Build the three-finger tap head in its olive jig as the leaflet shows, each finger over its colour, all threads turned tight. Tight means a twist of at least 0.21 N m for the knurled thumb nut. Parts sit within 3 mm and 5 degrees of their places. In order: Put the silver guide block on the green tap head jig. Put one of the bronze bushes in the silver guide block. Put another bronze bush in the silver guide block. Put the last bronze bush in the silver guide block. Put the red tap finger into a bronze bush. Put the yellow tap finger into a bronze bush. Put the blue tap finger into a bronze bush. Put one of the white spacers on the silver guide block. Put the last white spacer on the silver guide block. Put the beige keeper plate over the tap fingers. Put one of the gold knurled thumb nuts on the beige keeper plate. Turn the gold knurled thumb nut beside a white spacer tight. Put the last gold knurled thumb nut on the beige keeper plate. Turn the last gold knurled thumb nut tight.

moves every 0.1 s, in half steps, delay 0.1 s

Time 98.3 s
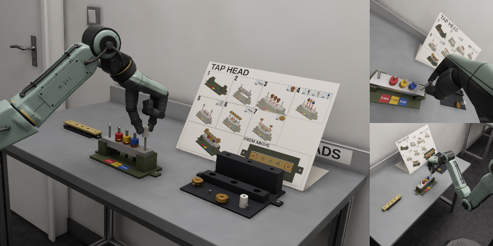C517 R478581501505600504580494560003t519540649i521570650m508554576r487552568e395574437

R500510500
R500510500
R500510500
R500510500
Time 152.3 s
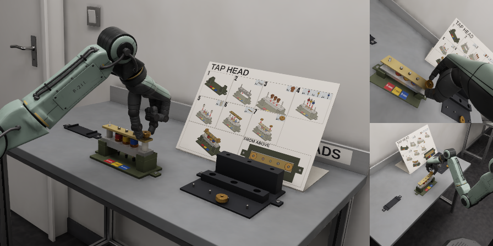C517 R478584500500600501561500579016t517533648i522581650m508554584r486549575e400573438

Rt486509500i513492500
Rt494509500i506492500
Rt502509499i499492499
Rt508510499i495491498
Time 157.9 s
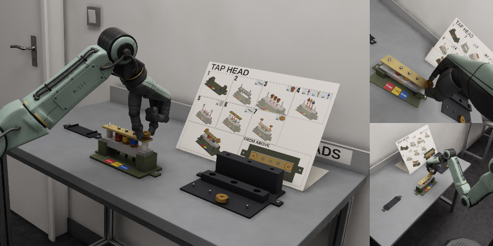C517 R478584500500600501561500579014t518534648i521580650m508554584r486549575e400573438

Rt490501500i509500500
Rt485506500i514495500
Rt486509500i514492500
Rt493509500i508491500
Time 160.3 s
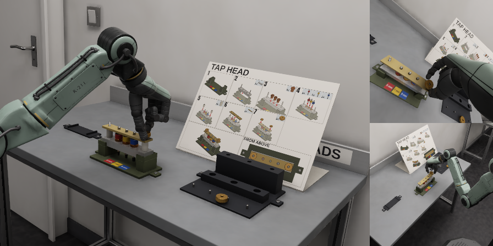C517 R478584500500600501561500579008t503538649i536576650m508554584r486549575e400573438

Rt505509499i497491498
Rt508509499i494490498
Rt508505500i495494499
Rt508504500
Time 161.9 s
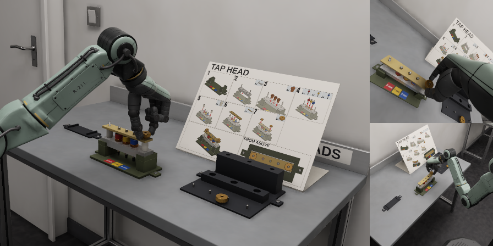C517 R478584500500600501561500579015t518534648i521580650m508554584r486549575e400573438

Rt485506500i515494500
Rt486509500i513492500
Rt493509500i505492500
Rt502510499i499491499
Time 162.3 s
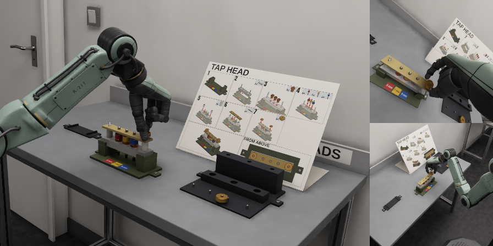C517 R478584500500600501561500579006t501539649i538575650m508554584r486549575e400573438

Rt508510499i495490498
Rt509506500i495493499
Ri495494498
Rt508504500i495495498
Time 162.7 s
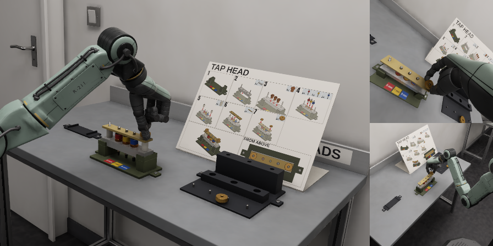C517 R478584500500600501561500579000t504544649i536571651m508554584r486549575e400573438

Rt509504499i494495497
Rt511504498i494495497
Rt512505498i494495497
Rt512506498i493494498
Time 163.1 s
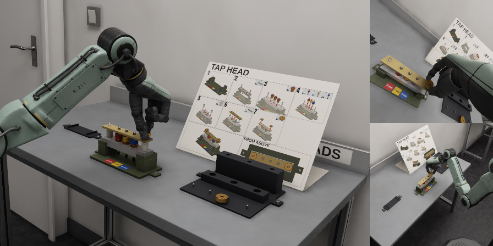C517 R478584500500600501561500579006t508540649i530575650m508554584r486549575e400573438

Rt512507498i494493498
Ri495492498
Rt505500500i496500500
Rt503498499i498502499
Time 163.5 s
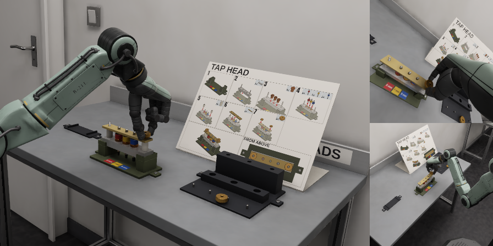C517 R478584500500600501561500579010t517536649i522578650m508554584r486549575e400573438

Rt502496499i500504499
Rt499497500i502503500
Rt492500500i508500500
Rt486505500i514496500
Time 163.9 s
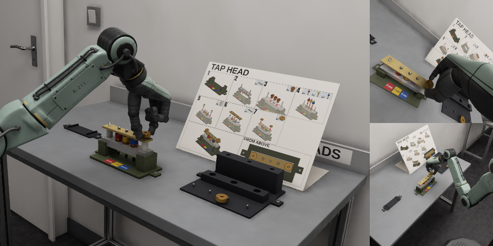C517 R478584500500600501561500579016t517532649i522582650m508554584r486549575e400573438

Rt485509500i515492500
Rt491509500i509492500
Rt499509499i501492499
Rt506509499i496491498
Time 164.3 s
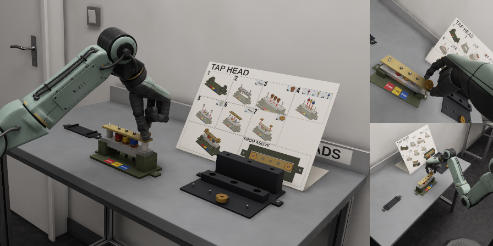C517 R478584500500600501561500579005t501540649i538574650m508554584r486549575e400573438

Rt507509499i494491498
Rt508505500i496494498
Ri496494498
Rt509504500i495495498
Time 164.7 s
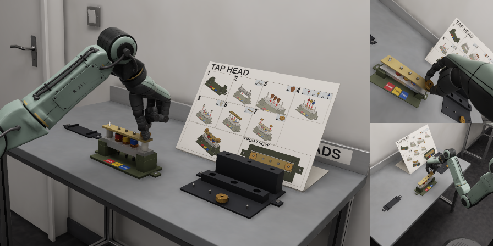C517 R478584500500600501561500579000t504544648i535571650m508554584r486549575e400573438

Rt510504499i494496498
Rt512504499i493495498
Rt512505498i493495497
Rt512506498i493494498
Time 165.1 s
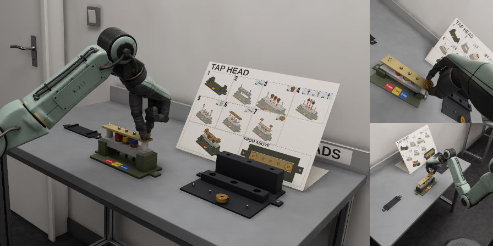C517 R478584500500600501561500579006t509539649i529575650m508554584r486549575e400573438

Rt511508497i494492497
Rt509509498
Rt504499500i498501500
Rt502496500i500504500
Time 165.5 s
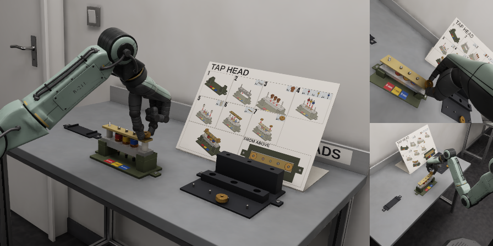C517 R478584500500600501561500579011t517536649i521578650m508554584r486549575e400573438

Ri501504500
Rt495499500i505502500
Rt488503500i511498500
Rt484507500i515493500
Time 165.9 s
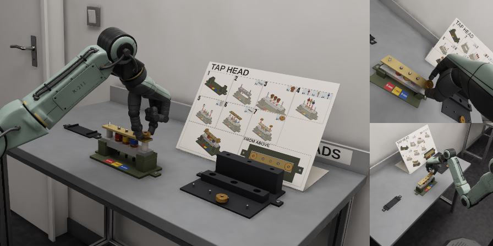C517 R478584500500600501561500579016t515533649i524581650m508554584r486549575e400573438

Rt487509500i512492500
Rt496509499i505492499
Rt504509499i498491498
Rt508509499i495490498
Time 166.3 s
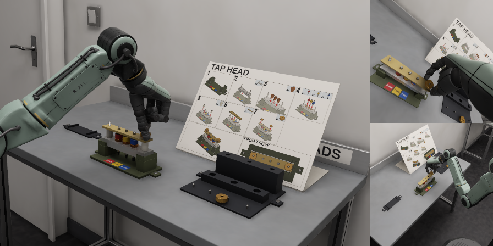C517 R478584500500600501561500579001t502543649i538572650m508554584r486549575e400573438

Rt508505500i495493499
Rt508505500i495494499
Rt508504500i495495498
Rt509504499i494495497
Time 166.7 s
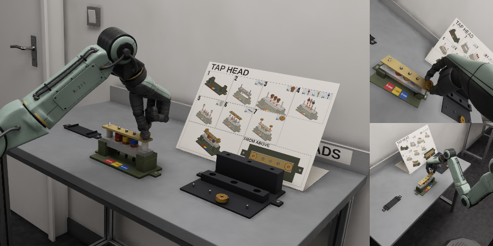C517 R478584500500600501561500579000t504543649i535571651m508554584r486549575e400573438

Rt511504498i494495497
Rt512505498i493495497
Rt512506498i493494498
Rt512508498i494493498
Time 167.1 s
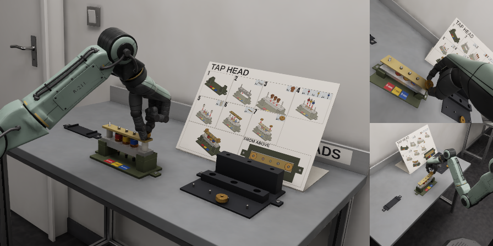C517 R478584500500600501561500579008t510538649i527576650m508554584r486549575e400573438

Rt510509498i496492498
Rt505500500i497500500
Rt502497499i498503499
Rt501496499i500504499
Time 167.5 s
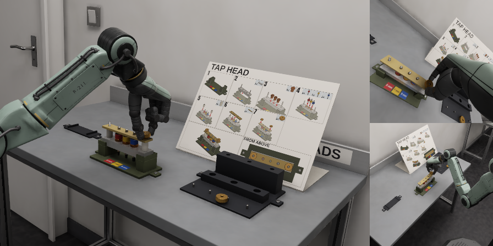C517 R478584500500600501561500579012t518535649i521579651m508554584r486549575e400573438

Rt497498500i503503500
Rt490501500i509500500
R500500500t485506500i514495500
Rt486509500i514491500
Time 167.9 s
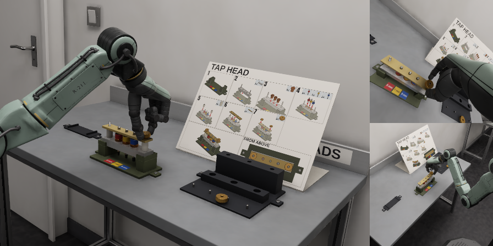C517 R478584500500600501561500579015t511534649i527581650m508554584r486549575e400573438

Rt493509500i508491500
Rt501509499i500491499
Rt506509499i495491498
Rt507508499i494491498
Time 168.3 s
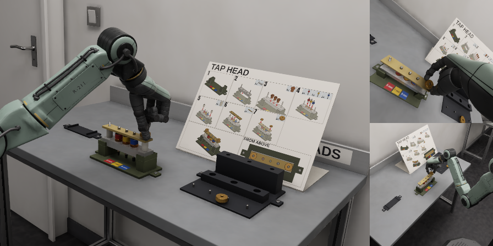C517 R478584500500600501561500579000t502544648i537570650m508554584r486549575e400573438

Rt508505500i495494498
Rt509504500i496495498
Ri495495498
Rt511504499i494495498
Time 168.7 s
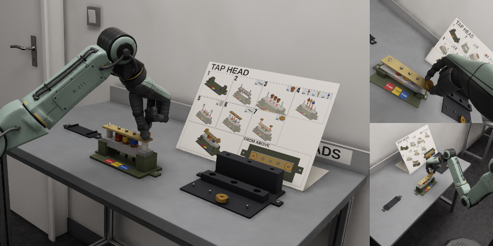C517 R478584500500600501561500579001t505543649i534572650m508554584r486549575e400573438

Rt512505498i493495497
Rt513505498i493494497
Rt512507497i494493497
Rt510508498i495492498
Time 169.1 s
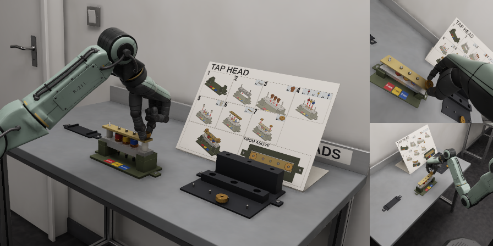C517 R478584500500600501561500579009t513537649i526577650m508554584r486549575e400573438

Rt508509498
Rt503499500i498502500
Rt501496500i500504500
Rt499496499i501504499
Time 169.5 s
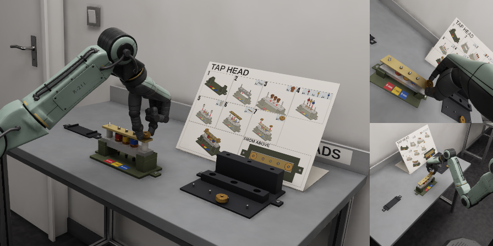C517 R478584500500600501561500579011t518536649i521578650m508554584r486549575e400573438

Rt493499500i506501500
Rt486504500i512497500
Rt484508500i515493500
Rt489509500i510491500
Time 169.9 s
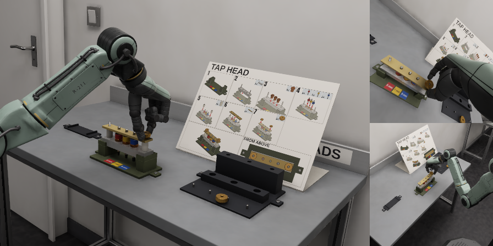C517 R478584500500600501561500579013t508535649i531579650m508554584r486549575e400573438

Rt497509499i503492499
Rt505510499i497491498
Rt508509499i495491498
Rt508505500i495493499
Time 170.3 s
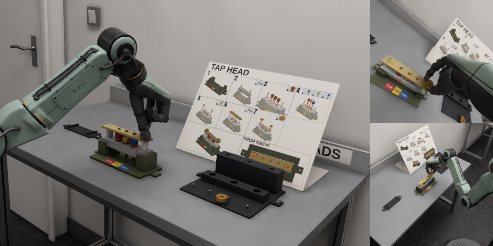C517 R478584500500600500561500579000t502545648i537571650m508554584r486549575e400573438

Rt509504500i496494498
Rt509503500i495495498
Rt510503499i494495497
Rt512504499i493495498
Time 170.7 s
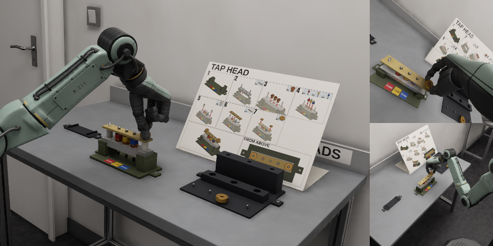C517 R478584500500600501561500579002t505543649i533573651m508554584r486549575e400573438

Rt512505498i493494497
Rt512506498i493493497
Rt511508497i494492497
Rt509509498
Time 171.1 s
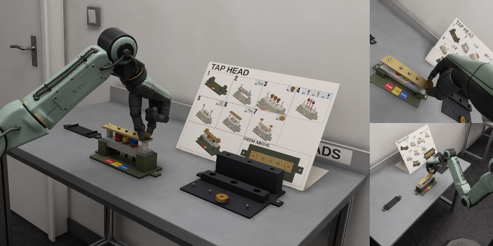C517 R478584500500600501561500579009t514537649i524577650m508554584r486549575e400573438

Rt504500500i498501500
Rt502497500i499504500
Rt501496500i500504500
Rt496498500i504502500
